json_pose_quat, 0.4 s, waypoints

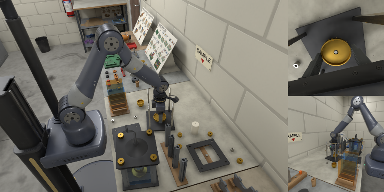R 490 31 893, 0 0 -100, -23 -97 0, 71. Base. Camera 257 -685 1652, 16 76 -63, 97 -24 -5
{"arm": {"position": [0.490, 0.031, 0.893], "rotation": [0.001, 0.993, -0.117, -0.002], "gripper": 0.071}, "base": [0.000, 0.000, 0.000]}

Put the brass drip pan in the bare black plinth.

{"arm": {"position": [0.490, 0.031, 0.879], "gripper": 0.062}}
